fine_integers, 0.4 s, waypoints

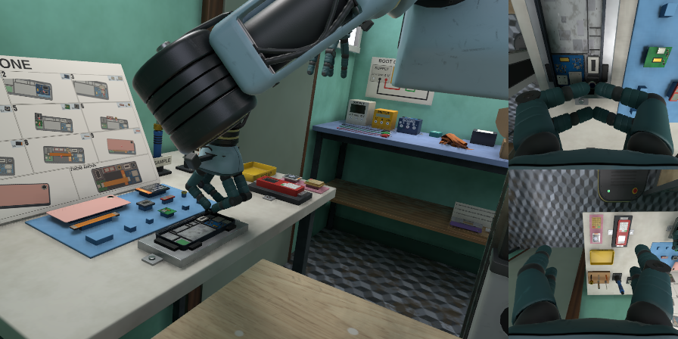R 355 -271 1122, 0 0 -100, 0 100 0, 112, tips 19 -66 131, 19 66 131, -19 66 131, -19 -66 131. L 388 106 843, 0 0 -100, 100 0 0, 5, tips 19 9 109, 19 -12 110, -19 -7 108, -19 6 108. Base. Camera -9 659 1119, 49 -83 -26, -84 -53 11
35511,-27053,112219,5,-31393,-27,11170,1859,-6584,13116,1857,6568,13122,-1857,6568,13122,-1857,-6568,13122,38802,10647,84270,-22225,-22171,35,470,1857,924,10945,1857,-1165,10998,-1857,-658,10778,-1857,583,10786,0,0,0

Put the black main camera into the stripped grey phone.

35522,-27055,112213,6,-31396,-27,11170,1860,-6583,13116,1857,6567,13122,-1857,6567,13123,-1857,-6567,13122,38851,10563,83692,-22628,-21853,18,0,1857,485,10666,1857,-515,10533,-1857,-337,10569,-1857,263,10574,-13,-1,-1
